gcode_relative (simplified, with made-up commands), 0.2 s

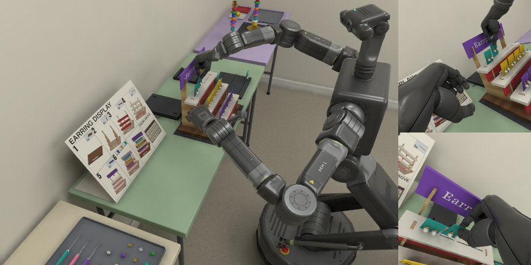R 642 40 252, 16 2 -99, 99 -4 16, 0, tips 15 40 124, 17 52 125, 6 45 63, -10 43 56, -22 42 51. L 509 291 224, 30 -48 -82, -78 37 -50, 30, tips 15 -25 125, 21 -70 126, 4 -69 125, -13 -70 121, -28 -72 109. Base. Camera 106 1131 977, 34 -68 -66, -89 -45 0

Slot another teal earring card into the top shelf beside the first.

T1 G91 G1 X-0.2 Y0.0 Z-6.3 A-0.2 B0.8 C-0.5 S0.0
T2 G91 G1 X0.0 Y0.3 Z-0.1 A0.0 B0.0 C0.0 S30.8
